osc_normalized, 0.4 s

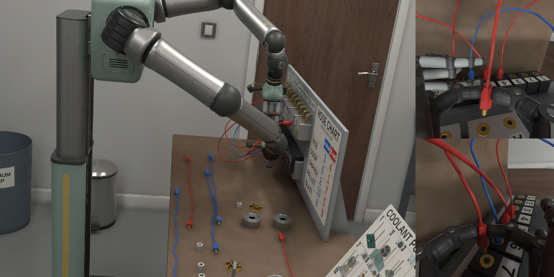R 611 113 81, 8 87 -49, -1 49 87, 7, tips 0 -17 129, 23 78 145, 0 8 129, -23 77 145. L 596 147 217, 2 25 -97, 3 97 25, 8, tips 0 15 127, 23 -87 141, 0 -10 130, -23 -78 145. Base. Camera 235 -1805 818, 7 94 -34, 100 -4 9

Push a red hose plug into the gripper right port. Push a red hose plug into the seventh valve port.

[0.026, 0.004, 0.006, 0.011, -0.006, -0.014, 1.00, 0.000, 0.000, 0.000, 0.000, 0.000, 0.000, 0.000, 0.000, 0.000, 0.000, 0.000, 0.000, 0.040, 0.001, 0.001, 0.003, -0.019, 0.000, 1.00, 0.000, 0.000, 0.000, 0.000, 0.000, 0.000, 0.000, 0.000, 0.000, 0.000, 0.000, 0.000, 0.000, 0.000, 0.000]
